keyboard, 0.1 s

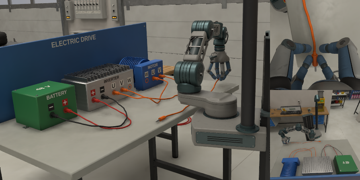R 464 526 2049, 0 100 0, -8 0 100, 25, tips 0 -25 154, 27 0 150, 0 19 157, -20 0 157. Base. Camera 1431, -2 27 96, 100 6 0

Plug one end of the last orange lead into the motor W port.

> a17 r13 w5 i3 q1 l1 x14
